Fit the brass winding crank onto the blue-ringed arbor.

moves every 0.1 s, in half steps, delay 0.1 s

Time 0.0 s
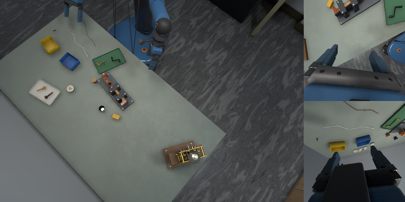C573 R385754457477573436587486453094e426713569 L505739376474592471490527596094e512712468

hold
R506500494501504496500
R514500485502510487500
R526496467505520473500
R543492448507534459486
R557484433506544451500
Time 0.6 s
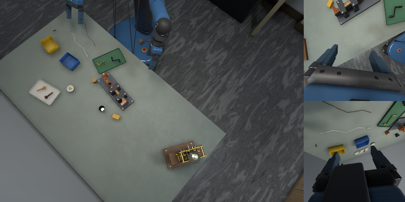C573 R391754450482579441574472439080e422714561 L505739376474592471490527596094e512711468

R564476424505548449488
R565472421506552451500
R565468421505552454489
R565468421503554454500
R565470421503556454489
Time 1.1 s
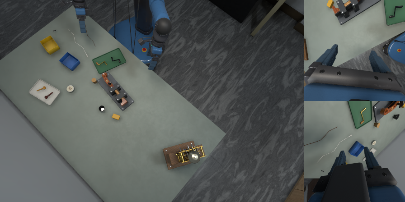C573 R409746428493587451518452414057e418713535 L505739376474592471490527596094e512712468

R563474422506558451500
R563480422507560449488
R561494427511562447500
R555508436518564443500
R546522452521560446500
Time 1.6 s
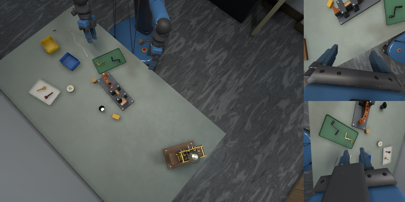C573 R426743407510591459447470421034e420705510 L505739376474592471490527596094e512712468

R533532469522550456500
R520532484520534467500
R510522492513520478497
R504512499507510489497
R500504500502504495497
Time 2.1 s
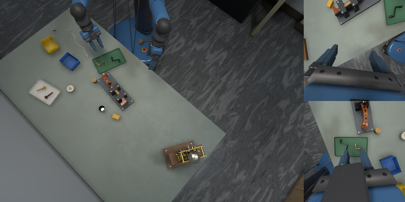C573 R431750402524591468422499438034e419699501 L505739376474592471490527596094e512712468

R498500501499500498497
R500500500500500500497
hold
hold
hold
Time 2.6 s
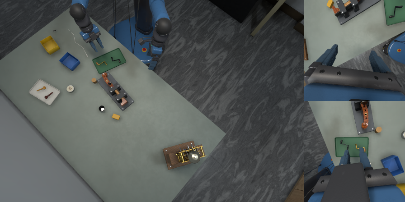C573 R431750402525591468421500439031e418699501 L505739376474592471490527596094e512711468

R499504503 L500504500
R499516503e501518502 L500516500e500516500
R500532500e500534500 L501530502e500534500
R500544500e500542500 L501544502e501542502
R499548498e500540500 L500550500e499542503
R500548500e500540500 L500548500e499540503
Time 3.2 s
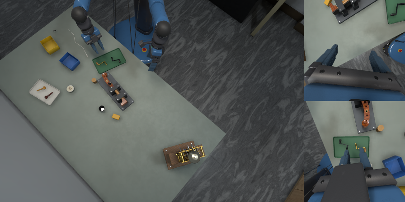C573 R431758402525591468421500439031e418707501 L505748376474592471490527596094e512720469

R500540500e500540500 L500540500e500540500
R501538502e500540500 L500538500e500540500
R501536502e500540500 L500536500e500540500
R500538500e500540500 L500536500e500540500
R500538500e500540500 L500536500e500540500
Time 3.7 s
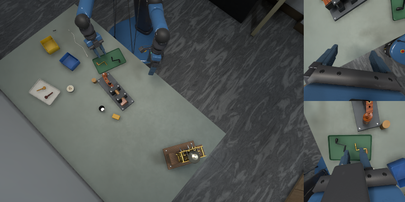C573 R431770402525591468421500439031e418718501 L505759376474592471490527596094e512731469

R500528500e500540500 L500530500e501540497
R500514500e500528500 L500516500e501528496
hold
hold
hold
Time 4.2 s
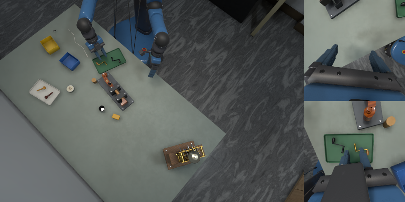C573 R431775402525591468421500439031e418724501 L505764376474592471490527596094e512737468

hold
R503510497500500500494
R506522492500500500489
R509530488
R508532487498500501493
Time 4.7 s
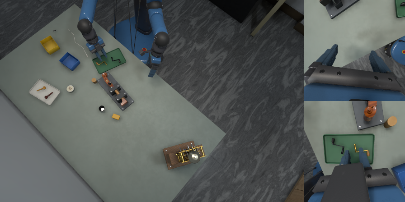C573 R432778401525591468421500438021e418723500 L505764376474592471490527596094e512737468

R508534487498502501500
R506534492
R504530494
R502522495
R503514497
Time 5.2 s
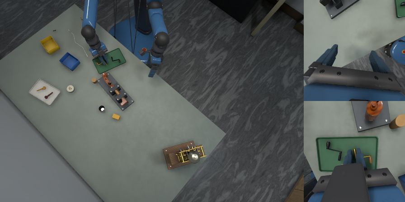C573 R434787398525591467421500439014e419720496 L505764376474592471490527596094e512737468

R502510499
hold
hold
R500502500500500500486
hold
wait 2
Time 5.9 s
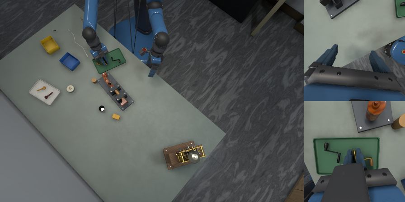C573 R434789398525591467421500439014e419720495 L505764376474592471490527596094e512737468

hold
hold
hold
hold
R501494502
R501484502
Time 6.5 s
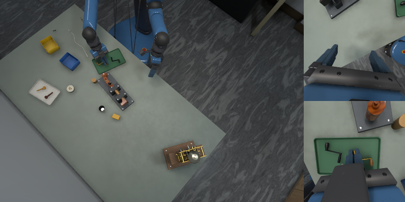C573 R434789398525591467421500439007e419720495 L505764376474592471490527596094e512737468

R500466500
R501450502
R499432504501500502500
R498418507501502502500
R498408511499506503500
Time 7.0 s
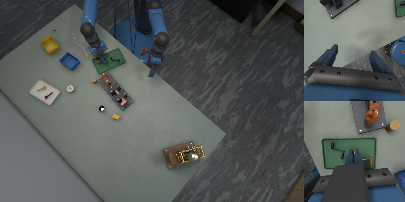C573 R434778398524591467421499439007e420722497 L505764376474592471490527596094e512737468

R498404518496508506500
R495404527493512511500
R492410537491516512500
R490430548490518512500
R492452554490518514500
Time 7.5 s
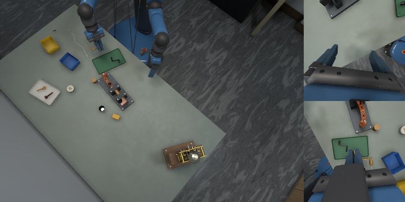C573 R432752404514591460415490448007e421726503 L505764376474592471490527596094e512737468

R492474543493512509500
R496490529497506503500
hold
R499502503
hold
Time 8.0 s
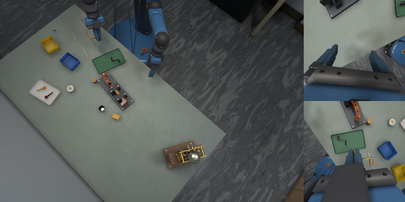C573 R431746414504589454412482457007e423730512 L505764376474592471490527596094e512737468

hold
hold
B501503501
B503509502
B506517502
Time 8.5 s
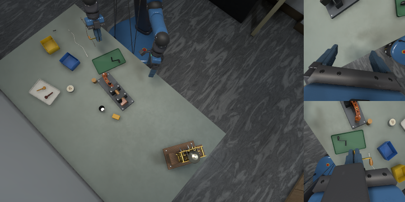C573 R432746413505589454412482456007e424730510 L506764375475592471490527596094e513737467

R505500496501500502500 B508523504
B509529505
R503500497 B511535506
B513541507
B515546508
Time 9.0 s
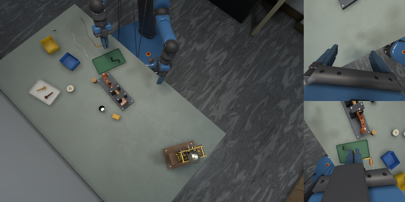C573 R446746398505589455413482455007e436730495 L521764361475592471488527595094e526737453

B517551509
B518555509
B519558510
B520562511
B520564511
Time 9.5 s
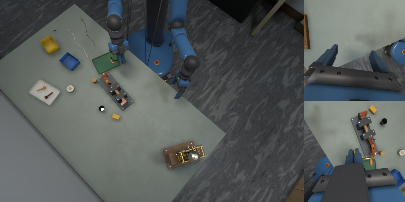C573 R469746374506589455414482452007e453730474 L545764340476592470485527595094e544737435

B521566511
B522567512
B522568512
L500500500 B521567511
B521566511
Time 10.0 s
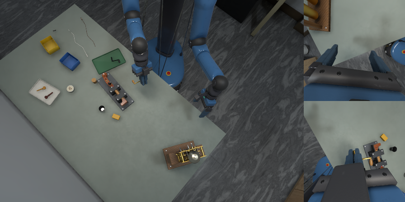C573 R501746343508589455417482448007e480730443 L579764313477592469481527594094e573737408

B521565511
B520563511
B519559510
B518556510
B517551509
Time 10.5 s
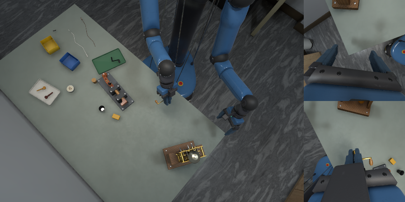C573 R532746316510589456419482445007e508730414 L611765289479592468477527593094e602737383

B516547508
B514542507
B512537506
B510531505
B508524505
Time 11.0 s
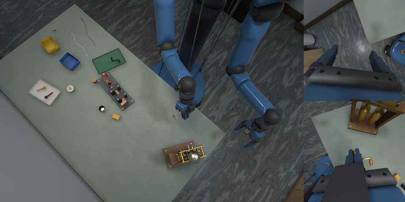C573 R555746297511589456421482442007e530730392 L635765272479592468474527593094e625737364

B506518504
B504511502
hold
hold
hold
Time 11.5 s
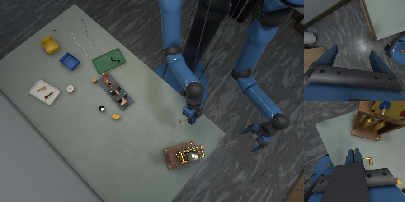C573 R560746293512589456421482442007e535730388 L640764269480592467473527593094e630737361

hold
hold
hold
R496494499500502498500
R486488498497504496500
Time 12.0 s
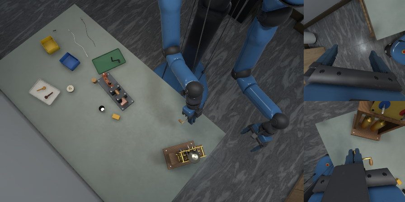C573 R560746294512589456421482442007e535730388 L640764269480592467473527593094e630737361

R473486496495512495500
R460488488492522491500
R443490475496530490500
R435492460505536491500
R446492442513534494500
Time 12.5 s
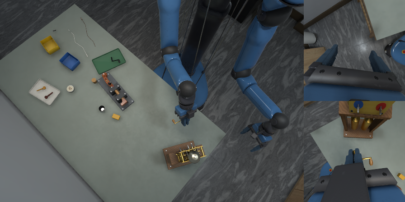C573 R547742288508587452408487462007e531729386 L640764270480592467473527592094e630737361

R464490429517528493500
R485490434513516496500
R499490445506506499500
R506492464
R505494481
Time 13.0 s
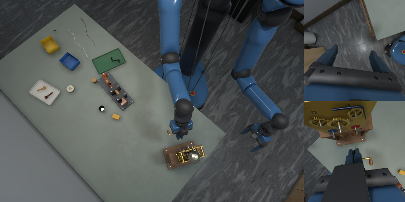C573 R542740273505591460404493474007e531719370 L640764269480592467473527593094e630737361

R503496491
hold
hold
hold
R511498502
R523494506
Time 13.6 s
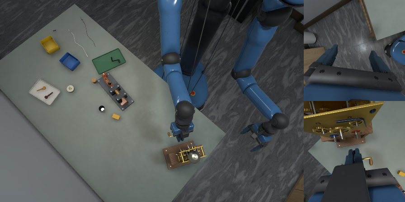C573 R543740271505591459404493474007e531718368 L640764269480592467473527593094e630737361

R534492507497500507500
R539490506496500515500
R540490499495500519500
R537492492493500521500
R526496486495500521500
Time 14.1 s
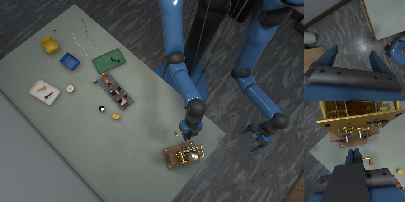C573 R553738271495590456405482474007e539716368 L640764269480592467473527592094e630737361

R515500481497500517500
R507498483497500509500
R502498489
R501498496
hold
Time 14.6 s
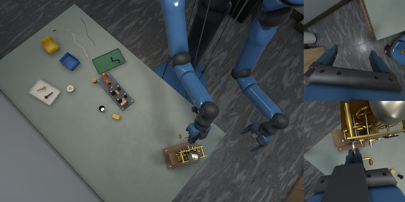C573 R556737267485588454407472475007e543714366 L640764269480592467473527593094e630737361

hold
R502500498
R501502494500502500500
R503500491
R503500493
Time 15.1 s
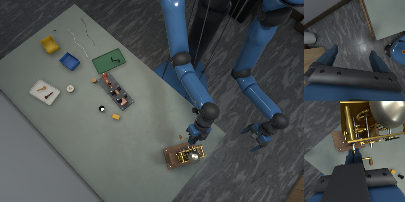C573 R556738266485588455407472476007e543712365 L640764269480592467473527592094e630737361

R503500495497500507500
R503500495496498511500
R503498495496498511500
R503498495496500513500
R502500498496500513500
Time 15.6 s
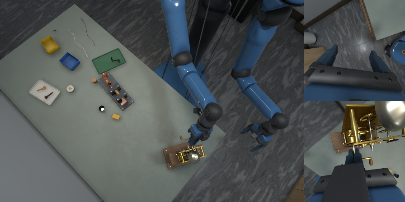C573 R557738266478585453410464476007e545712365 L640764270480592467473527592094e630737361

R502500500496498513500
R502500500496498513500
R502500500496500513500
R502500500496500513500
R502500500498500511500
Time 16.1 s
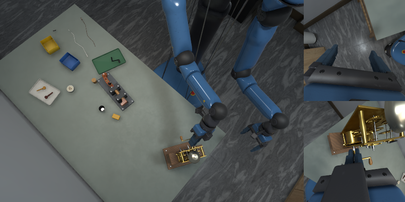C573 R557738265466579449416450478007e548712367 L640764269480592467473527592094e630737361

R502500500499500506500
hold
hold
R502500498499500496500
R503500493501500494500
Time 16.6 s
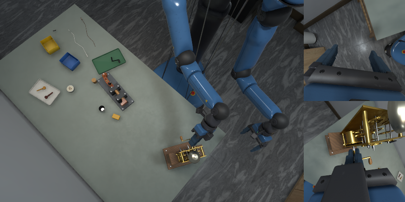C573 R557738265464578449417448479007e549712367 L640764269480592467473527592094e630737361

R503500491
R503500491
R503500491
R503500493
R503500493
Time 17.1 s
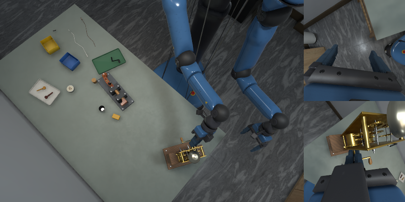C573 R557738264466579450416450478007e549711365 L640764270480592467473527592094e630737361

hold
hold
R501500496498498500512
R502500498498498500514
hold
hold
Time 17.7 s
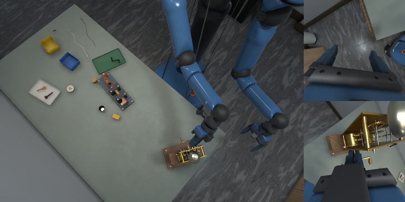C573 R557738264465579450417449478007e549711365 L640764270480592467473527592094e630737361

hold
hold
hold
R504500499500500498504
R509492503
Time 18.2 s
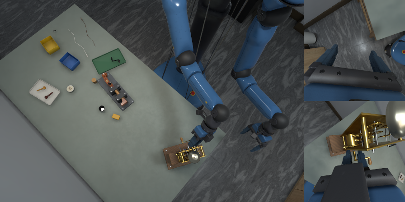C573 R557737263466579449416450478024e549711365 L640764270480592467473527592094e630737361

R510480509502500498503
R514468522503500491500
R514462538504500485507
R509466551507500479500
R502472559508500474506
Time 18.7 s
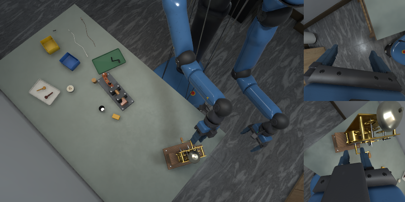C573 R561730269473583451412458477034e549712366 L640764269480592467473527592094e630737361

R494478564508500476500
R490480562505500481507
R490486550502500489500
R493492532
R496498515502502500500
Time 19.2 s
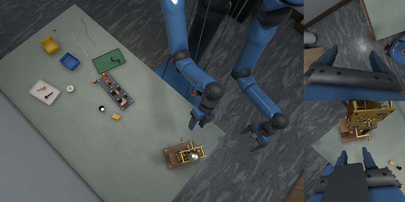C573 R559725285487588454407474475047e544719373 L640764269480592467473527593094e630737361

hold
hold
hold
R498498500
hold
hold
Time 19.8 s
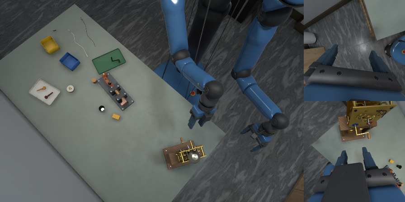C573 R559725286487588455407474476047e544719373 L640764269480592467473527593094e630737361

R498498500
hold
hold
hold
hold
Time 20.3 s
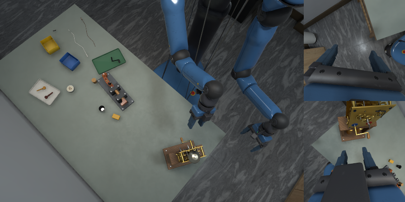C573 R559725286487588455407474476047e544719373 L640764269480592467473527593094e630737361

hold
hold
hold
hold
hold
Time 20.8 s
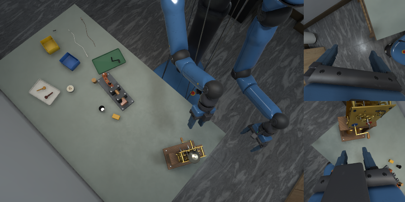C573 R559725286487588455407474476047e544719373 L640764269480592467473527592094e630737361

done
